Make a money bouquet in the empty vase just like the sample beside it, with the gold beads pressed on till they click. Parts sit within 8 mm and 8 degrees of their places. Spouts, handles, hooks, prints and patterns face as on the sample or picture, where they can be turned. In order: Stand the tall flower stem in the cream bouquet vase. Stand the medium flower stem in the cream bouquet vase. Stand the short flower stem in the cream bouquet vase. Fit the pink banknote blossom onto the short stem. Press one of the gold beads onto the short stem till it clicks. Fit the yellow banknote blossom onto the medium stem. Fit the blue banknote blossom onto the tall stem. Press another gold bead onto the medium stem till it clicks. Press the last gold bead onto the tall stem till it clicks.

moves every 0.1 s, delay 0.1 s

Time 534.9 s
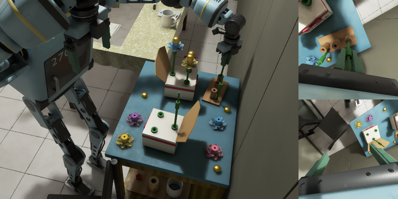C548 R463628401501600500554500584110e403610371 L592730513500600500585500553015e527659551

L500476500
L500466500499501500500
L499463500
L496459497500501500500
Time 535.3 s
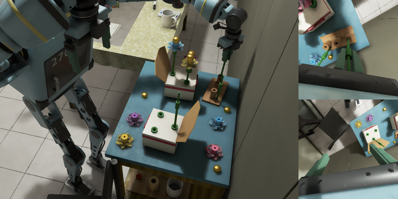C548 R463628401501600500554499584110e403610371 L592719513500600500585500552015e526654553

L492457493e498478503
L485456485500502500500e497476503
L477459477501503500500
L469467471
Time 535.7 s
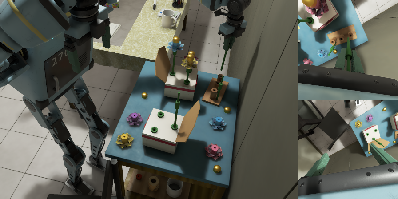C548 R463628401501600500554500584110e402610371 L587701508500600500586500550015e525644555

L465474467500502500500
L462482464500503501500e499488496
L461489462e499490492
L460497461500502501500e500494489
